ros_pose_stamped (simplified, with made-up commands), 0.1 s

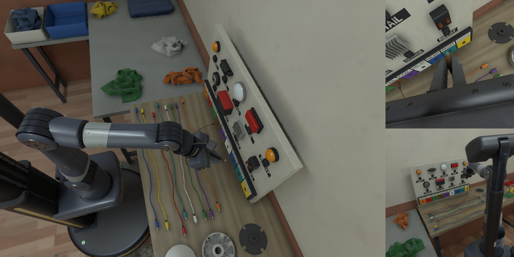R 581 -153 255, 68 -19 -71, -28 -96 -1, 12. Base. Camera 394 -395 925, 17 49 -86, 96 -27 4
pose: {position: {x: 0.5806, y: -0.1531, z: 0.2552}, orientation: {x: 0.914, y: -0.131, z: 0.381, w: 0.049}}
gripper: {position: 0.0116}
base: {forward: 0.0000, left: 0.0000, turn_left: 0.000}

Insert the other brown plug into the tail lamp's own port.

pose: {position: {x: 0.5840, y: -0.1236, z: 0.3020}, orientation: {x: 0.922, y: -0.059, z: 0.383, w: 0.019}}
gripper: {position: 0.0000}
base: {forward: 0.0001, left: 0.0000, turn_left: 0.000}
